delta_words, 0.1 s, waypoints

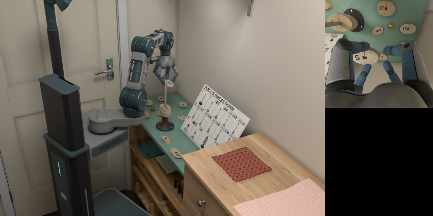R 22 1063 2164, 1 100 1, 28 -1 96, 52, tips 0 -42 157, 29 0 153, 0 29 153, -44 0 157. Base. Camera 1300, 0 50 86, 100 0 0

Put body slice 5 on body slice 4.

R left 8 up 60 near 60 cw 1 tipleft 1 close 15t500510498i499500499m500499499r516500496 B500500500
